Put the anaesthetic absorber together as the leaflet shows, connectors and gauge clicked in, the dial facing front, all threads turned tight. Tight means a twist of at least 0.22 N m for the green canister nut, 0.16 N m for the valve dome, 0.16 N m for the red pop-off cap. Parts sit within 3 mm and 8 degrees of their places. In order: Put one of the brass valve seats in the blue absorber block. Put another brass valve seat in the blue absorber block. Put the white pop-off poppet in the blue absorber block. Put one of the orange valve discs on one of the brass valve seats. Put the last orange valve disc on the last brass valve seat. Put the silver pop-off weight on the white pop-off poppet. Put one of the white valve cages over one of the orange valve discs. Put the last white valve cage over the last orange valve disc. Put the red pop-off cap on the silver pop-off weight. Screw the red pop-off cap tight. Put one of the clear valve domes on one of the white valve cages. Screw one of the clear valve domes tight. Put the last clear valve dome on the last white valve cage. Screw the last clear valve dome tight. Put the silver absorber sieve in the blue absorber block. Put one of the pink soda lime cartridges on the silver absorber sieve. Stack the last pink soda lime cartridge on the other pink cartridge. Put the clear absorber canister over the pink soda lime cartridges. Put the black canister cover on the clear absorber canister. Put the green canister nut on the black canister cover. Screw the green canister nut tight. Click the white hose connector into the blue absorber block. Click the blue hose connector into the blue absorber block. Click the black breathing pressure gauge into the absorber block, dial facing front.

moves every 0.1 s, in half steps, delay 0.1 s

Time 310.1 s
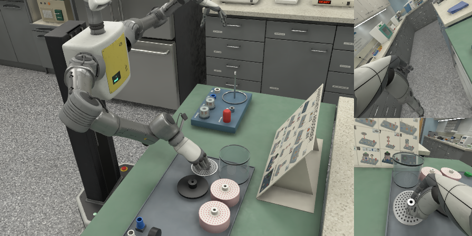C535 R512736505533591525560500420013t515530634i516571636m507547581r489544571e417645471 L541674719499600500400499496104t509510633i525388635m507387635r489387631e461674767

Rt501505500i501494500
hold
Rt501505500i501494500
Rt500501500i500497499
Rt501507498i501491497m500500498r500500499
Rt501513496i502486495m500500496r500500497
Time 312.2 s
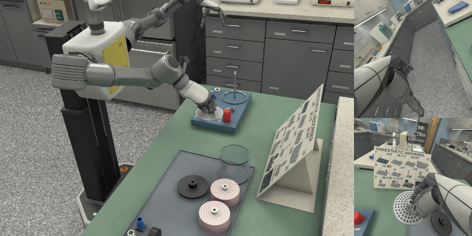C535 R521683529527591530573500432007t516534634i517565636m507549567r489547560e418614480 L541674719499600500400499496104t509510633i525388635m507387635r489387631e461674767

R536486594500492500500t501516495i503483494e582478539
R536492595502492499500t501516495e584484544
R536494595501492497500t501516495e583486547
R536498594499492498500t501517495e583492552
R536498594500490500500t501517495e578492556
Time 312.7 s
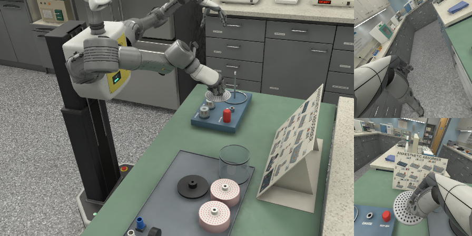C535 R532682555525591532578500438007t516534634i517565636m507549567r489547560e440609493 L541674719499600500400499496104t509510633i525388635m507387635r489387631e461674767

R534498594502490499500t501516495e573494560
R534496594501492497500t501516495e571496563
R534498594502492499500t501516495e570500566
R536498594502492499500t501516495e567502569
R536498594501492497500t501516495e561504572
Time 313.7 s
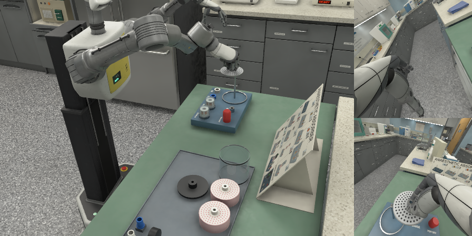C535 R553683607519592535587501451007t516534634i517565636m507549567r489547560e473609531 L541674719499600500400499496104t509510633i525388635m507387635r489387631e461674767

R521510559501496497500t501516495e532520554
R515516541501496497500t501516495e525522539
R509520522t501517495
R501518508t501517495
Rt501516495
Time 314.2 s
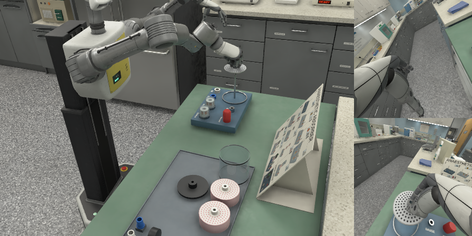C535 R558688618519591536589500454007t516534634i517565636m507549567r489547560e479614539 L541674719499600500400499496104t509510633i525388635m507387635r489387631e461674767

Rt501516495
R497496497500498500500t501517495
Rt501517495
Rt501517495
R498500496t501516495
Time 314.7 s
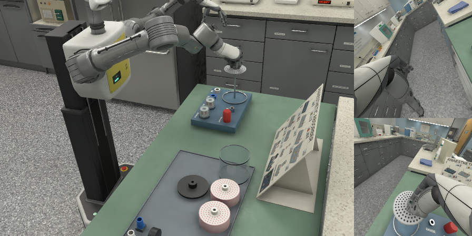C535 R558688618518591536589500455007t516534634i517565636m507549567r489547560e479614539 L541674719499600500400499496104t509510633i525388635m507387635r489387631e461674767

R499504494t501516495
R499506494t501517495
R498506496t501517495
R497506497t501517495
R496506500t501517495
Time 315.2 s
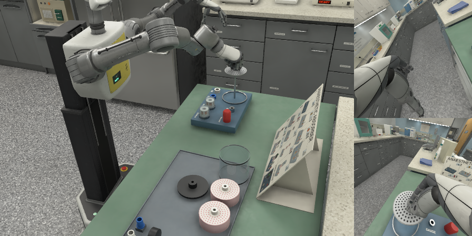C535 R558690617518591536589500455007t516534634i517565636m507549567r489547560e480616538 L541674719499600500400499496104t509510633i525388635m507387635r489387631e461674767

R496508500t501517494
R497508499t501517494
R497506499t501517494
Rt501516495
R497498497t501516495
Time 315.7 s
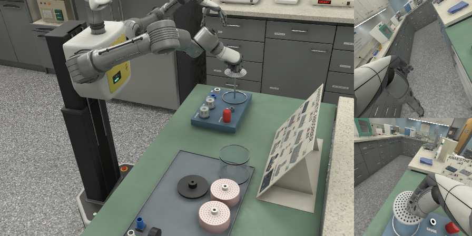C535 R558693617518591536589500455007t516534634i517565636m507549567r489547560e480617538 L541674719499600500400499496104t509510633i525388635m507387635r489387631e461674767

Rt501516495
Rt501516495
R497512499t501516495
R497538499t500516495e512526508
R497562499t500516495e518542507
R497574499t500516495e521556504
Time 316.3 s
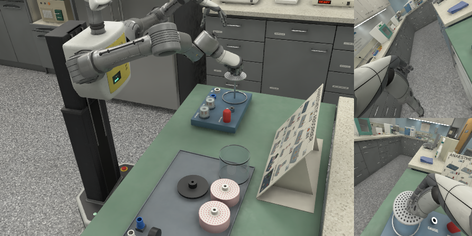C535 R558701617518591536589500455007t516534634i517565636m507549567r489547560e482622539 L541674719499600500400499496104t509510633i525388635m507387635r489387631e461674767

R497572497t500517495e520556507
R497570497t501517494
R497562497t501517495
R497554499t501517494
R497546499t500517494e509538507
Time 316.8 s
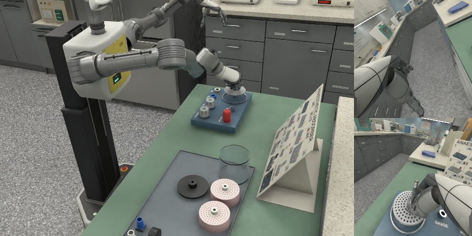C535 R558719617518591536589500455007t516534634i517565636m507549567r489547560e486637539 L541674719499600500400499496104t509510633i525388635m507387635r489387631e461674767

R497538499t500517495e508530508
R497530499t500517495e506528504
R497520499t500517495e505520507
R497512497t500517494
R497504497t500517494
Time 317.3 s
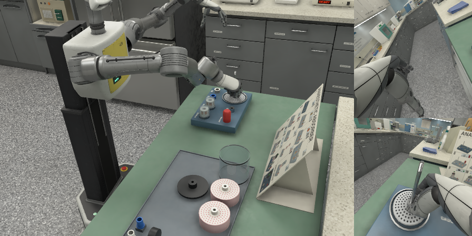C535 R558728617518591536589500455007t516534634i517565636m507549567r489547560e488642540 L541674719499600500400499496104t509510633i525388635m507387635r489387631e461674767

Rt500517494
Rt500517495
Rt500517495
R497498499t500509498i501491498
R497498499500498500500t500500499i500500501
Rt500499500i500501500
R497498499500502500500
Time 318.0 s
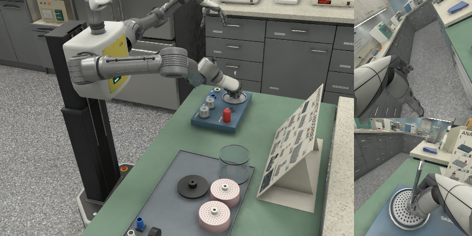C535 R558728617518591537590500455009t516533634i517567637m507549567r489547560e488642539 L541674719499600500400499496104t509510633i525388635m507387635r489387631e461674767

Ri500501499
R497498499500498500500t500499500
R497498499t499496500i499504500
R497498499500502500500
R497488499i500502500
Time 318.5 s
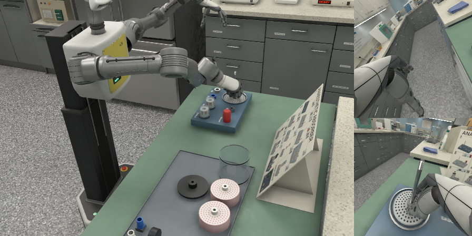C535 R558728617518591536589500455014t515530634i516570636m507549567r489547560e488643540 L541674719499600500400499496104t509510633i525388635m507387635r489387631e461674767

R497468499t500497500
R497444499t500501500i500501500m500499505r500498504e494462501
R497420499m500499504r500497507e487438501
R497398499m500499508r500497507e481422502
R497380497500500500500r500499506e474412500
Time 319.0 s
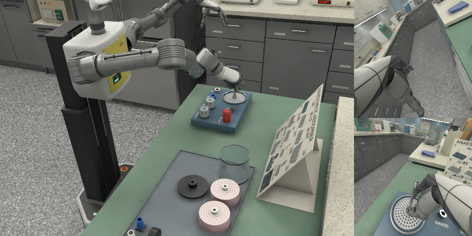C535 R558711617519591536589500454015t515529634i516572636m507548572r489544566e485629539 L541674719499600500400499496104t509510633i525388635m507387635r489387631e461674767

R497386473r500500504
R500418428498498501500m500500502r500500503
R501452391498496501500m499500502e456470423
R500482372498494501500m499500502e454486413
R499494366498494501500m500500502e452498412
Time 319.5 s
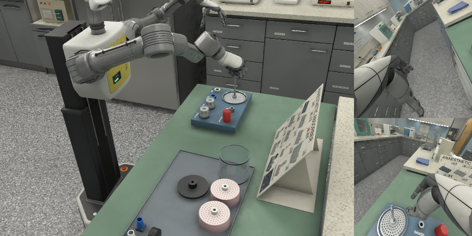C535 R558692596518592536590500457014t515529634i516572636m507547577r489544571e473616523 L541674719499600500400499496104t509510633i525388635m507387635r489387631e462674767

R495498365498494501500m500500502e449502415
R491498367498494501500m500500502e443498422
R488498366496494502500m500500502
R486498365496494502500
R482498366498494501500e439498443
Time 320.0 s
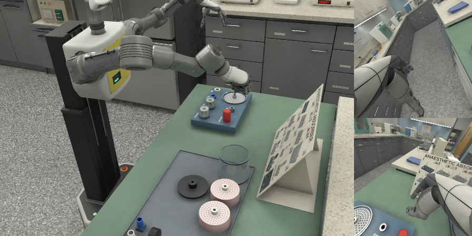C535 R556692559515593535592500462014t515530634i516572636m507547580r489544571e456616501 L541674719500600499400499496104t509510633i525388635m507387635r489387631e461674767

R478500368498494501500e441492453
R477498369498494501500
R474498368496494502500
R472498368496494502500
R468496370498494501500e453484481
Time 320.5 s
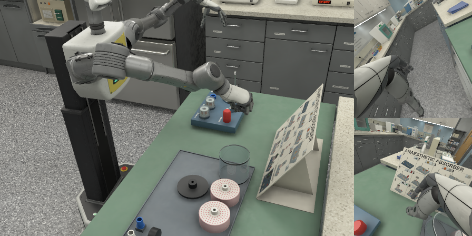C535 R549692523512593534595500468014t515530634i516572636m507547580r489544571e439614489 L541674719499600499400499496104t509510633i525388635m507387635r489387631e461674767

R465498372496494502500e451504473
R462498370496494502500e450524465
R458500370496492502500e455532465
R456498371496492502500e455536467
R453498374496494502500e461538471
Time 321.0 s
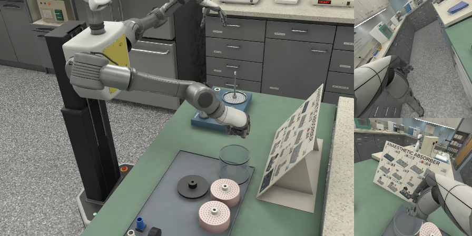C535 R539692487509594533597500474014t515530634i516572636m507547580r489544571e424620480 L541674719500600500400499496104t509510633i525388635m507387635r489387631e461674767

R450498378496494500500e466536476
R448498379496492500500e472536479
R444498378496492502500e480536483
R442498379496494502500e487532486
R442506384496494502500e493534490
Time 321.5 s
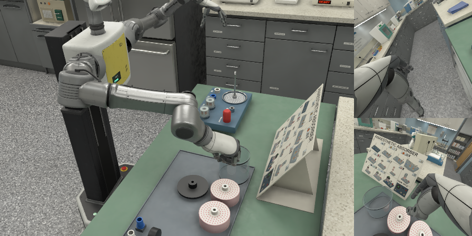C535 R524692454507595531598500480014t515530634i516572636m507547580r489544571e416629474 L541674719500600500400500496104t509510633i525388635m507387635r489387631e461674767

R444518394496494502500e507538491
R458542422e515538494
R476570460e517538495
R491580489e515536496
R497572499e514532498
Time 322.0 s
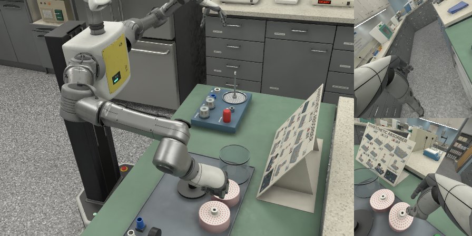C535 R515706436505595530598500483014t515530634i516572636m507547580r489544571e417639472 L541674718499600500400499496104t509510633i525388635m507387635r489387631e461674767

R498558501
R498544501
R499528503
hold
hold
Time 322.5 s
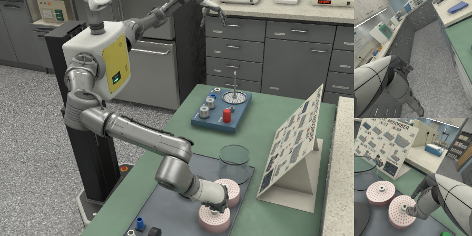C535 R515717436505595529598500483014t515530634i516572636m507547580r489544571e419644471 L541674718499600500400499496104t509510633i525388635m507387635r489387631e461674767

hold
R496498502
R498508505
R499524513
R498534516
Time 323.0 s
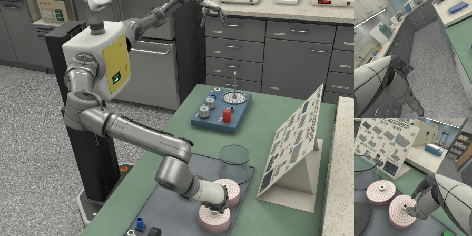C535 R515719438505595529598500483014t515530634i516572636m507547580r489544571e419645471 L541674719499600500400499496104t509510633i525388635m507387635r489387631e461674767

R498536512
R498530510
R499524507
R497514503
R498504501
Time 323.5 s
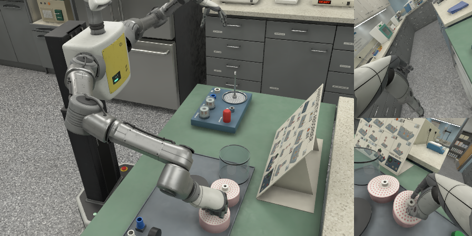C535 R515727440505595529598500482014t515530634i516572636m507547580r489544571e419648471 L541674719500600500400499496104t509510633i525388635m507387635r489387631e461674767

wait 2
Rt500501500i500497499
Rt500504500i500494499
Ri500494500
Rt501504500
Rt501504500i500502500
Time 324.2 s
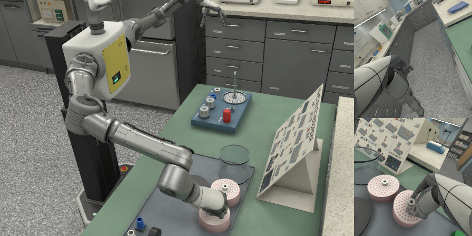C535 R515727440505596529598500482009t516532634i516568636m507547580r489544571e419648471 L541674719499600500400499496104t509510633i525388635m507387635r489387631e461674767

Rt501504500
Rt500503499i501494498
Rt501510497i502485497m500500497r500500498
Rt501517494i503478493r500500497
Rt501519494i503479493m500500496r500500497
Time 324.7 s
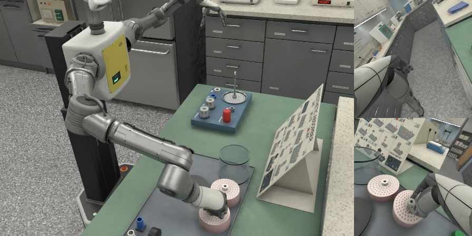C535 R515727440505596529598500482006t516535634i517567636m507547579r489544570e419648471 L541674719499600500400499496104t509510633i525388635m507387635r489387631e461674767

R496496502t502519494m500500497r500500497
R496470502t502519494m500500497r500500497e503484501
R498438501t501516494i503483494m500500497r500500497e495466504
R499408503t501519493i503481493m500500497r500500497e491456504
R498394505t502520493m500500497r500501497e489456505
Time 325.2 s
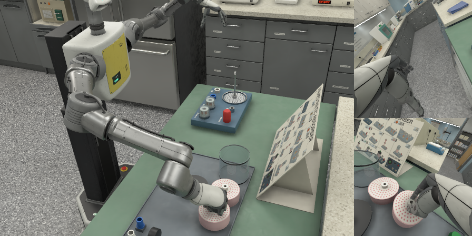C535 R515719439505595529598500482006t516535634i517566635m507547574r489544565e417642471 L541674718499600500400499496104t509510633i525388635m507387635r489387631e461674767

R499386507t502520493m500500497r500501497e487456506
R501390513t502519494m500500497e492460506
R504394524t502519494m500500497r500501498e491458508
R508400540t502519494m500500497e491458510
R511410556t502519493m500501498r500501499e489460509
